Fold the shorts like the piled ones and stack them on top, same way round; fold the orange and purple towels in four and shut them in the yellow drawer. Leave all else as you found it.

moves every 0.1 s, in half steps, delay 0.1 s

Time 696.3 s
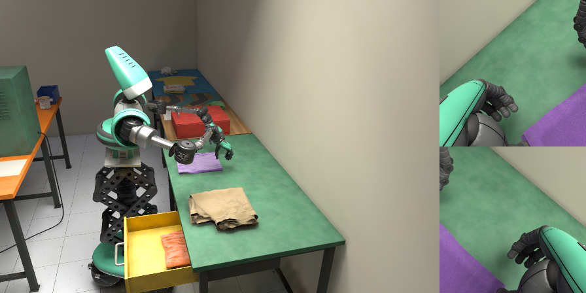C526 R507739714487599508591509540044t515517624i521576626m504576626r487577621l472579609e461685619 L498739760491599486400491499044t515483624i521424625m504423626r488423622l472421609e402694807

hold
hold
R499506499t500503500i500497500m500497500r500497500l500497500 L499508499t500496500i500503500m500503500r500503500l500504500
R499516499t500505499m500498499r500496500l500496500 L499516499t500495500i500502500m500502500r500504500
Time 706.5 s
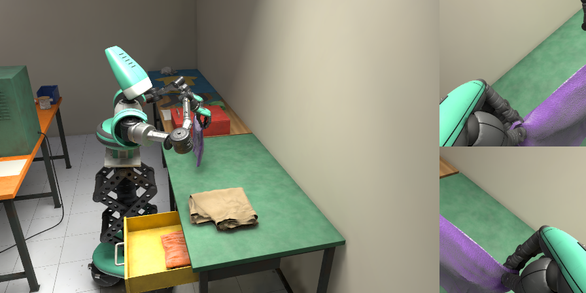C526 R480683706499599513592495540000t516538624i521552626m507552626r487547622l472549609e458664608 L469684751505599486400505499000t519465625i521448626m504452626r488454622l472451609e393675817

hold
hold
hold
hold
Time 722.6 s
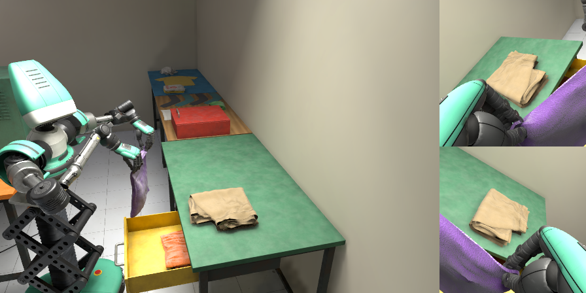C526 R408684582503599513599495510000t516538624i521552626m507552626r487547622l472549609e359664494 L412684629501599485404505529000t519465625i521448626m504453626r488454622l472451609e358675714

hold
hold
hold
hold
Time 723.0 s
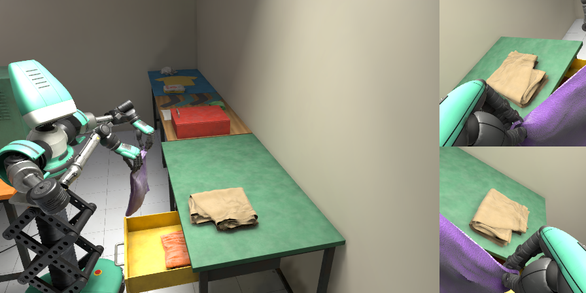C526 R408684582503599513599495510000t516538624i521552626m507552626r487547622l472549609e359664494 L412684628501599485404505529000t519465625i521448626m504453626r488454622l472451609e358675714

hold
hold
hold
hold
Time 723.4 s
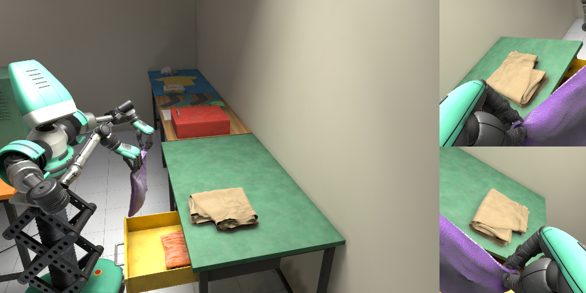C526 R408684582503599513599495510000t516538624i521552626m507552626r487547622l472549609e359664494 L412684628501599485404505529000t519465625i521448626m504453626r488454622l472451609e358675714

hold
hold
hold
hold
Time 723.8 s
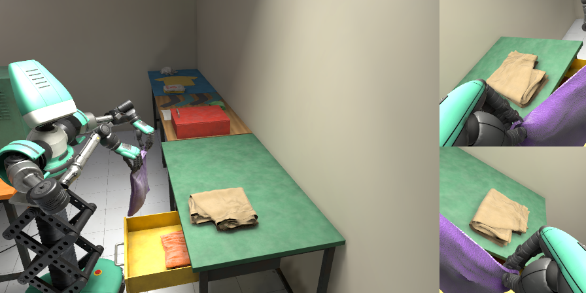C526 R408684582503599513599495510000t516538624i521552626m507552626r487547622l472549609e359664494 L412684628501599485404505529000t519465625i521448626m504453626r488454622l472451609e358675714

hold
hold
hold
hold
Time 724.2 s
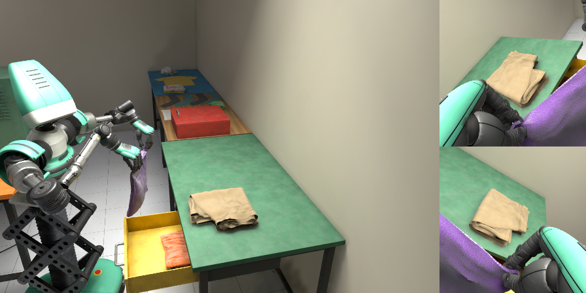C526 R408684582503599513599495510000t516538624i521552626m507552626r487547622l472549609e359664494 L412684628501599485404505529000t519465625i521448626m504453626r488454622l472451609e358675714

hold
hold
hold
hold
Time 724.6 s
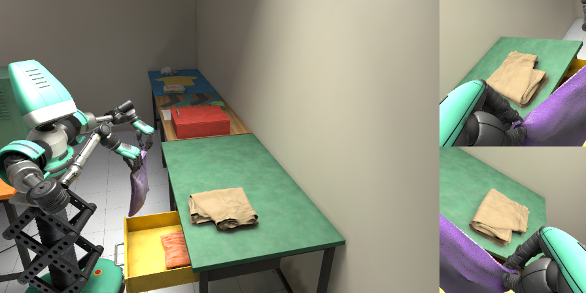C526 R408684582503599513599495510000t516538624i521552626m507552626r487547622l472549609e359664494 L412684628501599485404505529000t519465625i521448626m504453626r488454622l472451609e358675714

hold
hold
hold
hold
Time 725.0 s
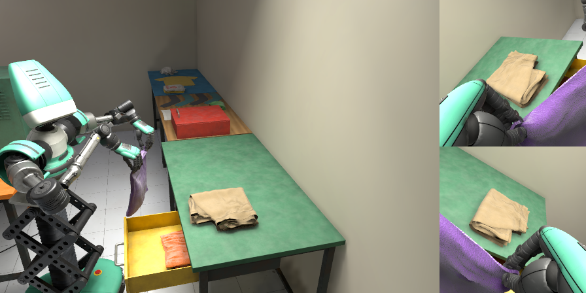C526 R408684582503599513599495510000t516538624i521552626m507552626r487547622l472549609e359664494 L412684628501599485404505529000t519465625i521448626m504453626r488454622l472451609e358675714

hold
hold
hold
R507500488501498499500 L502500487499498499500
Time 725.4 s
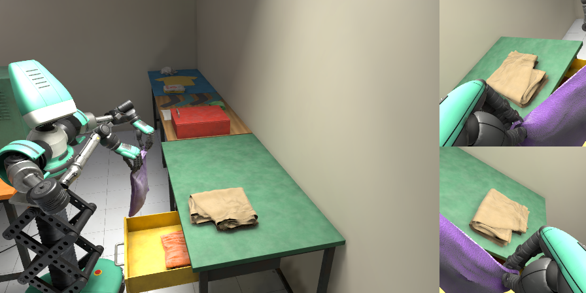C526 R408684582503599513599495510000t516538624i521552626m507552626r487547622l472549609e359664494 L412684628501599485404505529000t519465625i521448626m504453626r488454622l472451609e358675714

R515500475500494497500 L505500473500494497500
R521502461500492497500 L508502462500492497500
R526504454500492494500 L510504455499492496500
R530506453502490493500 L511506454499490493500
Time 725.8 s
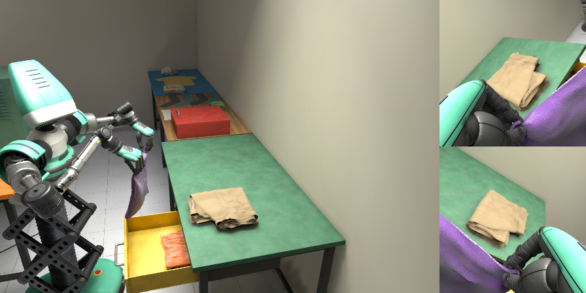C526 R413684574505599513599493515000t516538624i521552626m507552626r487547622l472549609e353666489 L414684621504599485403507524000t519465625i521448626m504453626r488454622l472451609e365677708

R530506456502490493500 L511508456500490494500
R528508457502490496500 L511510459500490494500
R528508460502490496500 L511512459497490494500
R530510461500490494500 L514512459497490494500
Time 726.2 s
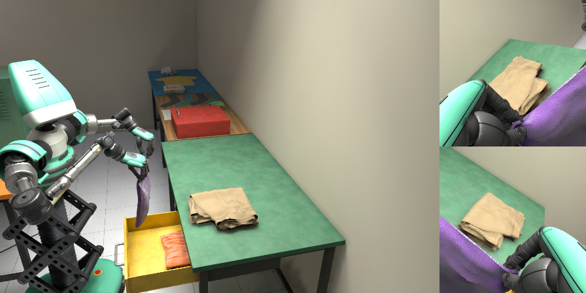C526 R419686565508599515597489523000t516538624i521552626m507552626r487547622l472549609e347668485 L416687612509598484402511517000t519465625i521448626m504452626r488454622l472451609e371678700

R530512461502490493500 L515514461500490494500
R530514461502492493500 L515516461499490493500
R531516460502492493500 L514518459499492493500
R534522460503492492500 L517524459500492492500
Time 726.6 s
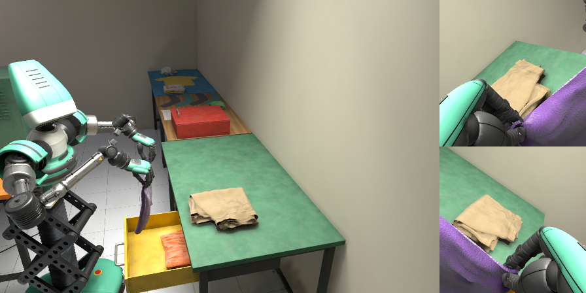C526 R426689557511598516594484530000t516538624i521552626m507552626r487547622l472549609e342670482 L420690603514598485402516510000t519465625i521448626m504452626r488454622l472451609e376680692

R535528461503492492500 L520528460499492490500
R535532464503492492500 L518532461499492490500e514508468
R534534469503492492500 L517536465500492492500
R525536477503492492500 L513536476500492492500
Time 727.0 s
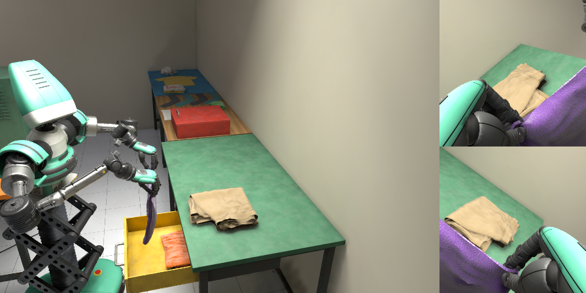C526 R434696549516597519591478535000t516538624i521552626m507552626r487547622l472549609e339673480 L424697595521597486403522503000t519464625i521448626m504452626r488454622l472451609e379682684

R519536485503494492500e492506497 L510538485499492490500
R512538492503496492500e487506495 L506540492497496491500
R506540500503498492500e489510497 L503542497499498493500
R503544503502500493500 L501544501500500492500
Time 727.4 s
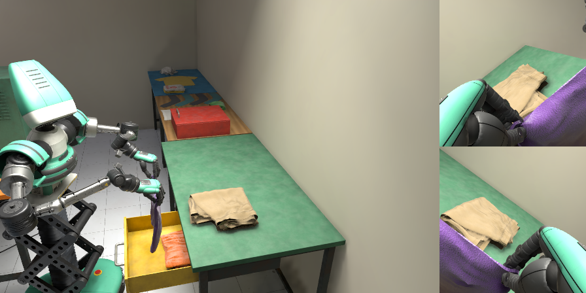C526 R437705547521595522588471538000t516538624i521552626m507552626r487547622l472549609e336675480 L427707593528595486404528500000t519464625i521448626m504452627r488454622l472451609e379686683

R503548500502500493500 L501548501500500492500
R503552500504500493500 L501552501500500492500
R503554500504500493500 L501554501499500493500
R503556500502500493500 L501556501499500493500e490520507
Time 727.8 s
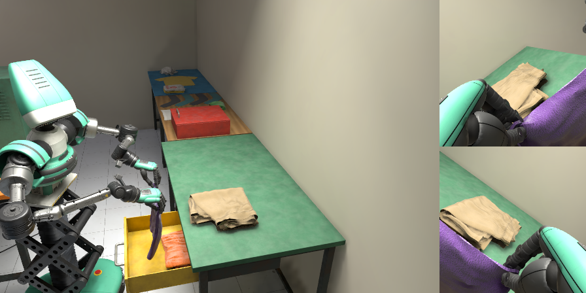C526 R438715548525594524587467537000t516538624i521552626m507552626r487547622l472549609e335679479 L427717593533593486406533500000t519464625i521448626m504452627r488454622l472451609e376692685

R500556500502500493500 L503556503502500493500e491516505
R499546501503500494500 L503546503500500494500
R499530499 L501530501499500496500
R499516499 L500516500
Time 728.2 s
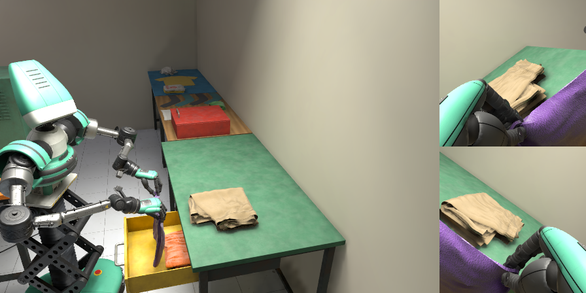C526 R439726548529592526585463537000t516538624i521552626m507552626r487547622l472549609e334682480 L428727593537592486407537500000t519464625i521448626m504452627r488454622l472451609e374695685

hold
hold
hold
L499498501
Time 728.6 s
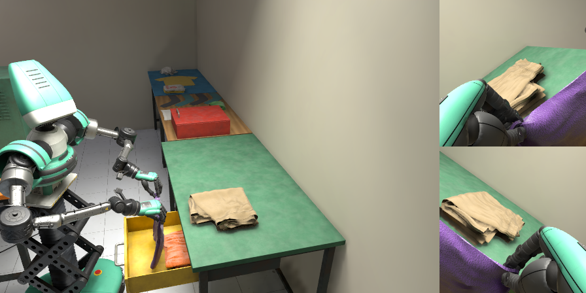C526 R439726548529592526585463537000t516538624i521552626m507552626r487547622l472549609e334682480 L428727593537592486407537500000t519464625i521448626m504452627r488454622l472451609e374695685

hold
R501498501
hold
hold
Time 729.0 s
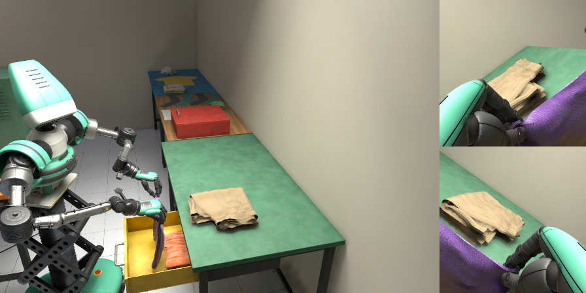C526 R439726548529592526585463537000t516538624i521552626m507552626r487547622l472549609e334682480 L428727593537592486407537500000t519464625i521448626m504452627r488454622l472451609e374695686

hold
hold
hold
hold
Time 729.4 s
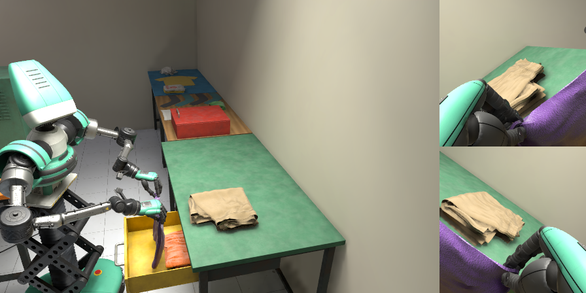C526 R439726548529592526585463537000t516538624i521552626m507552626r487547622l472549609e334682480 L428727593537592486407537500000t519464625i521448626m504452627r488454622l472451609e374695686

hold
hold
R506494500500500497500 L506492500501500499500
R513486502502500496500 L513486502500500497500
R518482505502500496500 L518480505500500494500
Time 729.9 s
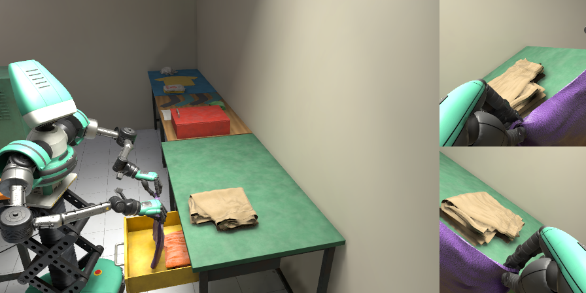C526 R440725548530592526585462537000t516538624i521552626m507552626r487547622l472549609e334682480 L429726593538592486407538500000t519464625i521448626m504452627r488454622l472451609e374695685

R522482506502500496500 L522480506
R524486505502500496500 L524484508500500494500
R525490506503500494500 L527488508500500494500
R527494505503500494500 L527494508500500494500
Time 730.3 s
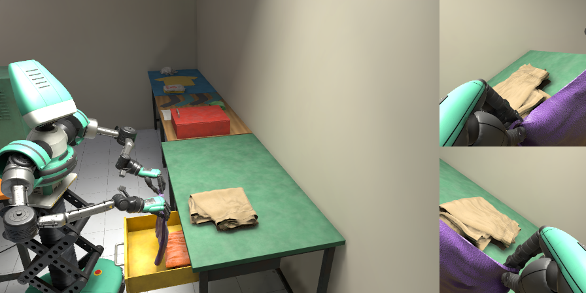C526 R445722549533590528583458536000t516538624i521552626m507552626r487547622l472549609e338683482 L434723595541590486409542500000t519464624i521448626m504452627r488454622l472451609e375694686

R528496507502502496500 L528498507
R528500507502502496500 L528500507499500496500e503492500
R528502507502500496500 L528500507500500494500
R524502505 L522502506
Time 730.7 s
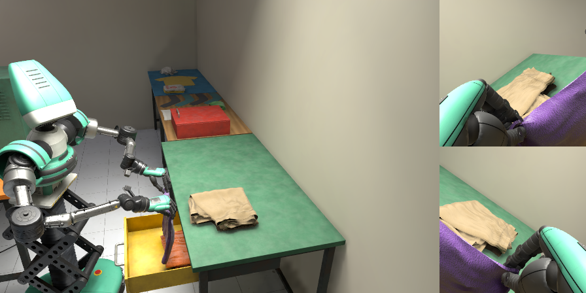C526 R451722551535589529583456535000t516538624i521552626m507552626r487547622l472549609e342685485 L440722596544589486410544500000t519464624i521448626m504451627r488454622l472451609e375692686

R517500503500500497500 L515502505500500497500
R507500502
L501498501
hold
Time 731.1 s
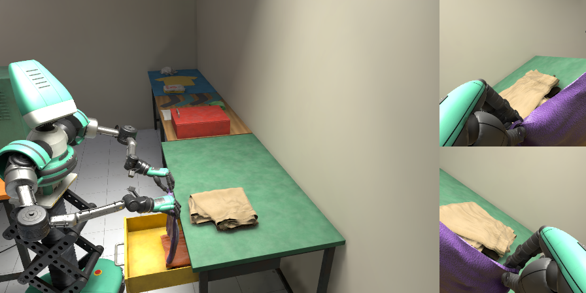C526 R454722551537589529582455535000t516538624i521552626m507552626r487547622l472549609e344686486 L443723597545588486411545500000t519464624i521448626m504451627r488454622l472451609e375692686

hold
hold
hold
hold
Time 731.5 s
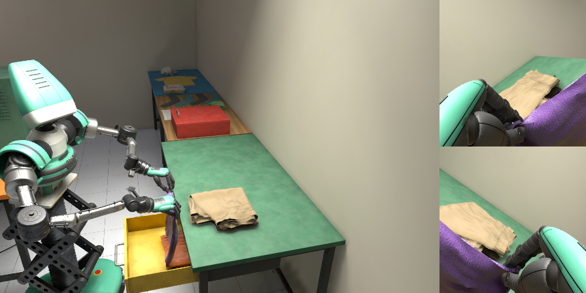C526 R454722551537588529582455535000t516538624i521552626m507552626r487547622l472549609e344686486 L443723597545588486411545500000t519464624i521448626m504451627r488454622l472451609e375692686

hold
hold
hold
hold
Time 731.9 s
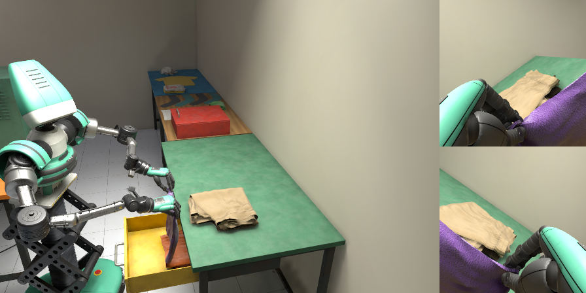C526 R454722551537588529582455535000t516538624i521552626m507552626r487547622l472549609e344686486 L443723597545588486411545500000t519464624i521448626m504451627r488454622l472451609e375692686

hold
hold
hold
hold
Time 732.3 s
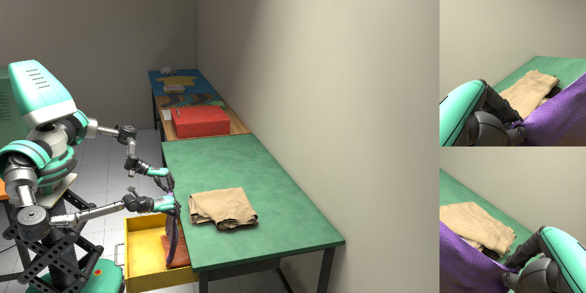C526 R454722551537588529582455535000t516538624i521552626m507552626r487547622l472549609e344686486 L443723597545588486411545500000t519464624i521448626m504451627r488454622l472451609e375692686

hold
hold
hold
hold
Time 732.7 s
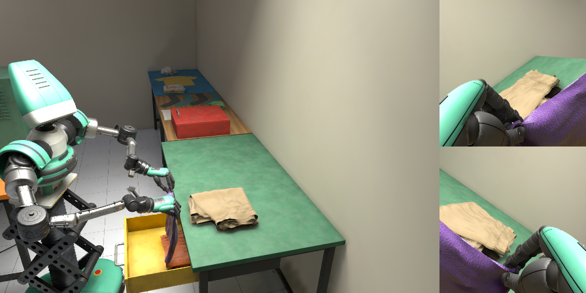C526 R454722551537588529582455535000t516538624i521552626m507552626r487547622l472549609e344686486 L443723597545588486411545500000t519464624i521448626m504451627r488454622l472451609e375692686

hold
R468516492 L468516492
R435534484 L434534485
R416540480498500504500 L416542480500500503500t499480493i499515494m501507496e490526493
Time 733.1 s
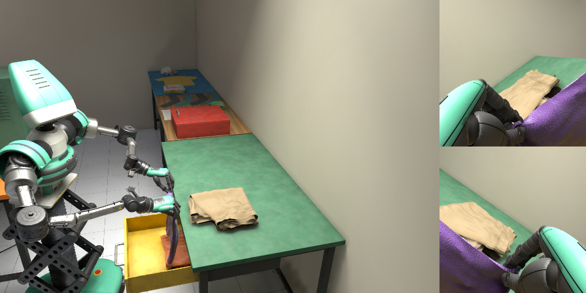C526 R450725550537589529582455535000t516538624i521552626m507552626r487547622l472549609e338686483 L439726596545588486411545500000t519464624i521448626m504451627r488454622l472451609e374695686

R414538482498500507500 L417538479500500508500t498482494i499514495e493522490
R424538483495500510500 L426538482500500511500t498481493i498515494e493522487
R438534487495500513500 L437536485501500513500t497482494i496514495
R463520493 L465520492
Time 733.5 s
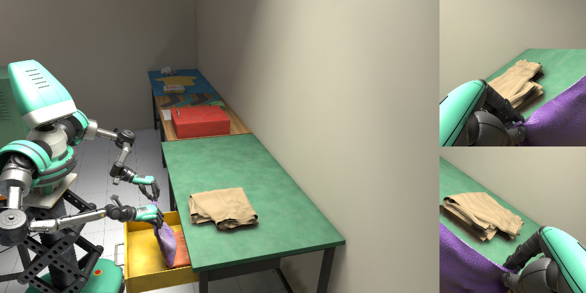C526 R433733546532591526584460536000t516538624i521552626m507552626r487547622l472549609e327683478 L422734592540591486408540500000t519464625i523448626m505451627r488454622l472451609e372700684

R487508498498498504500
L500500500
hold
hold
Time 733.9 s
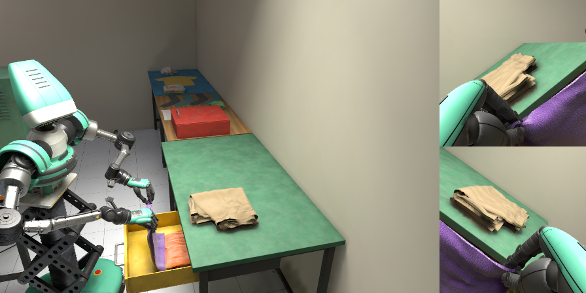C526 R429735545529592526585463537000t516538624i521552626m507552626r487547622l472549609e326682477 L419736591538592486407538500000t518464625i520448626m505451627r488454622l472451609e372701684

hold
hold
hold
hold
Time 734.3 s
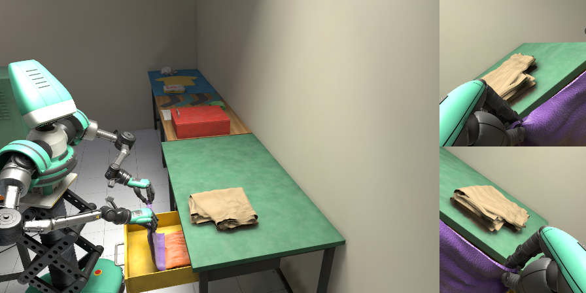C526 R429735545529592526585463537000t516538624i521552626m507552626r487547622l472549609e326682477 L419736591538592486407538500000t518464625i520448626m505451627r488454622l472451609e372701684

hold
hold
hold
hold
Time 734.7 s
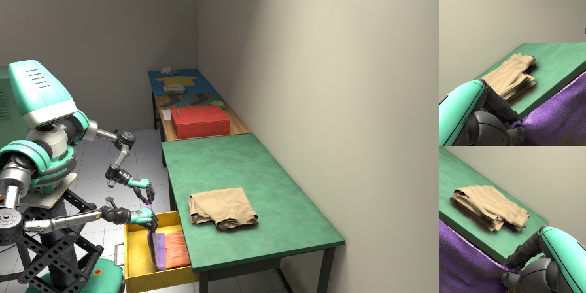C526 R430735545529592526585463537000t516538624i521552626m507552626r487547622l472549609e326682477 L419736591538592486407538500000t518464625i520448626m505451627r488454622l472451609e372701684

hold
hold
hold
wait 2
R493506498498500504500 L493506498500500506500
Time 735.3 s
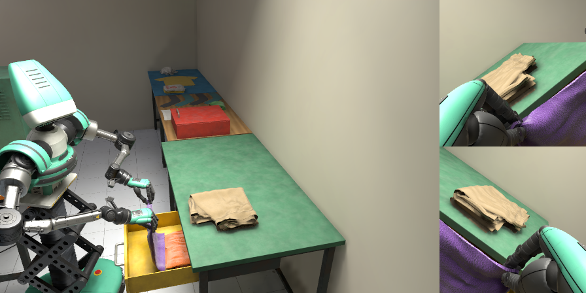C526 R430735545529592526585463537000t516538624i521552626m507552626r487547622l472549609e326682477 L419736591538592486407538500000t518464625i520448626m505451627r488454622l472451609e372701684

R486514497497500508500 L486514497500500508500
R479522495495500510500 L479522495500500511500
R476526495494500511500 L475526494500500514500
R473528495494500514500 L475528494501500516500
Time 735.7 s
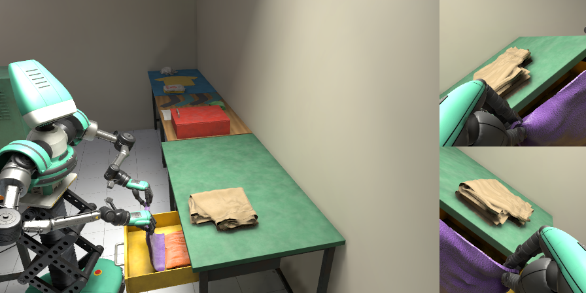C526 R425739544523595523588470538000t516538624i521552626m507552626r487547622l472549609e325682477 L414740590530594486405530500000t518464625i520448626m505451627r488454622l472451609e371703683

R473528495494500514500 L475528494501500516500
R475530494494500514500 L475528494500500514500
R475530494494500514500 L475528494500500514500t499482493e497506494
R475530494494500514500 L475528494500500514500e500506494
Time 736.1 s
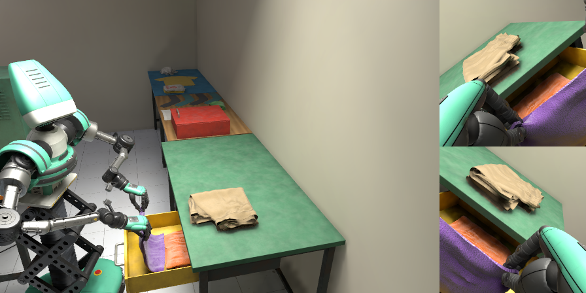C526 R420746543513597519590481539000t516538624i521552626m507552626r487547622l472549609e325682477 L409747589519597486402519500000t518465625i520449626m505451627r488454622l472451609e370705681

R476530495494500514500e501496499 L476530495501500516500
R476530495494500514500 L476532495501500516500
R479528495494500514500 L477532496500500514500
R476534495494500514500 L476534495499500517500
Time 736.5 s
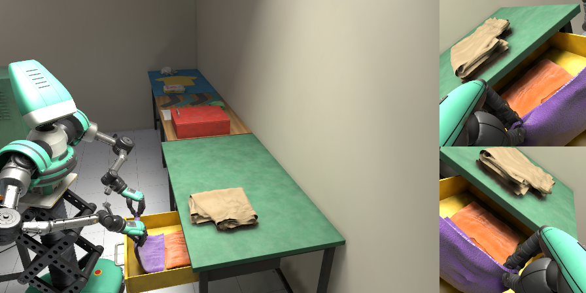C526 R414753542503599514592492539000t516538624i521552626m507552626r487547622l472549609e325682477 L403754587509599486400509500000t518465625i520449626m505452626r488454622l472451609e369707680

R476534495494500514500 L478534494499500517500
R480536497492500515500 L482534495499500517500
R487536498494500517500 L489534497499500517500
R501536501492500518500 L501536501501500518500
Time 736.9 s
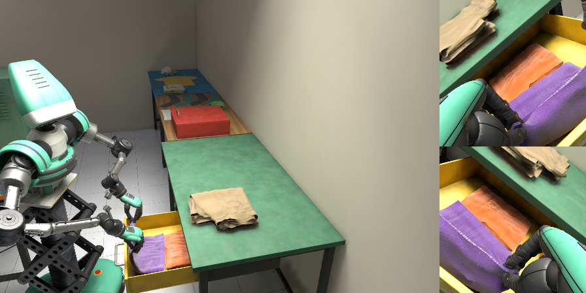C526 R410761541491599510592504539000t516538624i521552626m507552626r487547622l472549609e327684478 L399761586496599486400496499000t518465625i520450626m505452626r488454622l472451609e368710679

R517534503491500520500 L515534505499500520500
R525532506492500518500 L525534506499500520500t499479492i500513495e506494497
R529530508492500515500 L528532507501500518500t500475490i500515494m500508496
R531530507491500514500 L531528507501500516500t500472488i499516493m500509495
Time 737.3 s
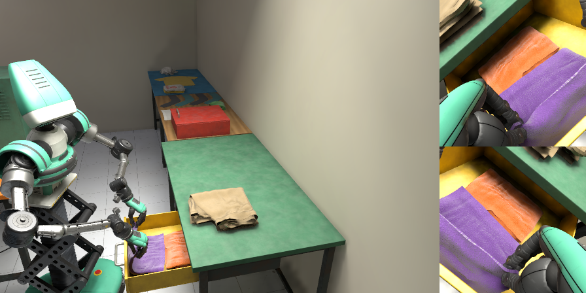C526 R414768542478598504590518539000t516538624i521552626m507552626r487547622l472549609e336690484 L403769587482597486402481499000t519466625i522450625m504452626r488454622l472451609e368710678

R529528508494500514500 L532526508500500514500t500468486i497518492m500510494
R532526508494500511500 L532526508500500514500t500465483i497520490m501509494
R532526508494500511500 L531528509498500513500t502463481i498522489m503510494
R531528507495500510500 L529530508500500511500
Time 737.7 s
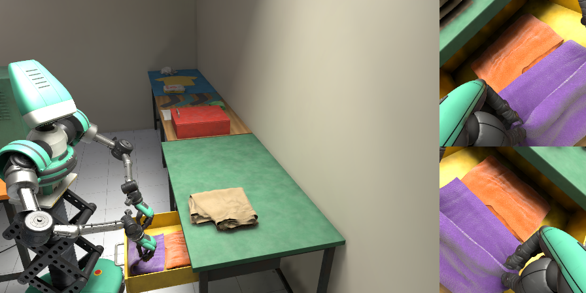C526 R420774543469595500588529538000t516538624i521552626m507552626r487547622l472549609e346695491 L409775589471595486404471500000t518464625i521449626m503453626r488454622l472451609e369710676

R528528507496500507500 L528530507501500510500
R521524505497500506500 L521522505500500506500
R514516503498500504500 L514514503500500503500
R507506502 L507506502t500467484i497521490m502508495
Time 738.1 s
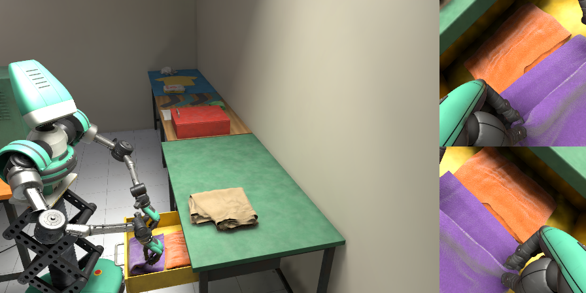C526 R425779544464593498586535537000t516538624i521552626m506552626r487547622l472549609e351698498 L414780590466593486406466500000t519464624i522450626m503455625r488454622l472451609e369710673

R503500500499500499500 Lt499474489i497516493m502506497
L499500501t498482494i498512495m501504498
L499500501
hold
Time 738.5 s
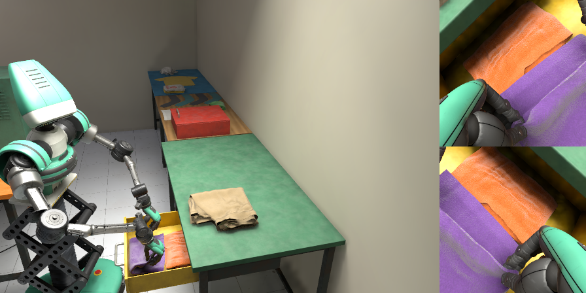C526 R425780544464593498586534537000t516538624i521552626m506552626r487547622l472549609e352698498 L414780590466593486406466500000t519464625i521448626m504453626r488454622l472451609e369710673

hold
hold
R504502502 L507500502500500503500
R508504503500502503500 L514502503
R513506505498504504500 L520504503500502503500
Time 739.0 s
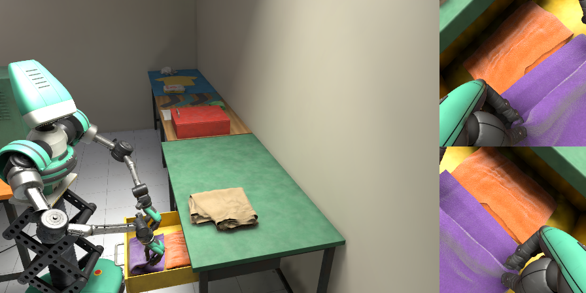C526 R426780545463593498586535536000t516538624i521552626m506552626r487547622l472549609e353698499 L416780590465593486406465500000t519464625i521448626m504453626r488454622l472451609e370710672

R515508505497504506500 L522508506500504506500
R517512503497502506500 L524508505500504506500
R518512505497502506500 L524508505500504506500
R518512505497504503500 L524508508
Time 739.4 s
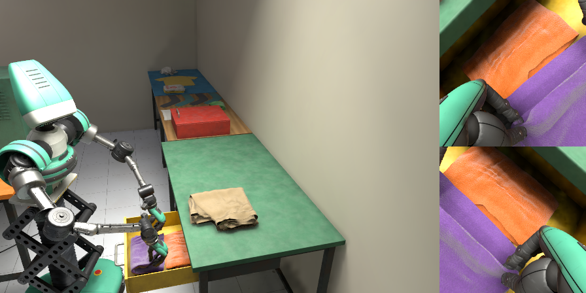C526 R429782546459591497586539534000t516538624i521552626m506552626r487547622l472549609e357700504 L421782591461591487408461503000t519464625i521448626m504453626r488454622l472451609e371709669

R517512503497504503500 L524510508500502503500
R517514503498504504500 L522512506500502503500
R515514505 L520512506501502504500
R513512505499502501500 L515510505
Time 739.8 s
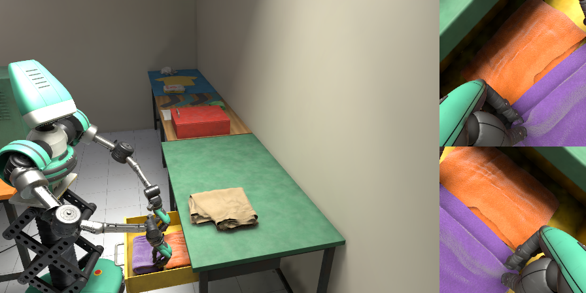C526 R433785547457590497585542531000t516538624i521552626m507552626r487547622l472549609e360701510 L425785593458590488409458504000t519464625i521448626m504453626r488454622l472451609e372709666

R508508503499502501500 L511508503
L506504503500500500500
hold
hold
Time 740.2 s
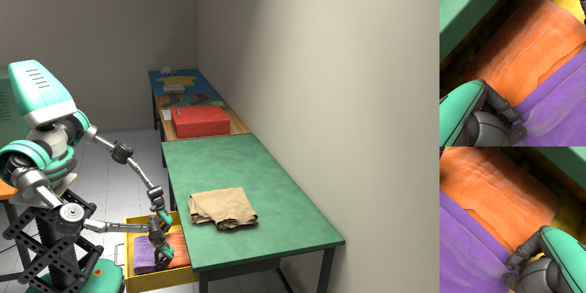C526 R434787547456590497585542530000t516538624i521552626m507552626r487547622l472549609e361701513 L427786593458590488409458504000t519464625i521448626m504453626r488454622l472451609e372709664

hold
L500500500
hold
R499500499
hold
R500500500
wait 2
R503498500501500499500t504536482i497478490m498488494 L501498501r500499500
R506496500500500497500t502526488i498486494m498493496r500505500l499505501 L504496502500500497500t497489495i499507497m500499498r499495500l499495501
